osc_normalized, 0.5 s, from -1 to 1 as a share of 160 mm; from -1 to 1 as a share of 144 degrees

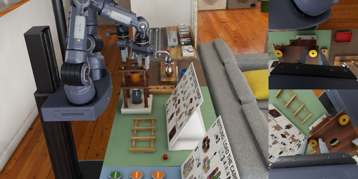R 366 30 283, 0 0 -100, -80 60 0, 38. L 255 150 283, 0 0 -100, 12 99 0, 38. Base. Camera 474 -1479 933, -10 88 -46, 99 7 -7

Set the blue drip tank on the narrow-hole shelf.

[-0.020, -0.054, 0.162, 0.000, 0.000, 0.007, 0.31, -0.004, 0.000, -0.003, 0.000, 0.000, 0.000, 0.31, 0.000, 0.000, 0.000]
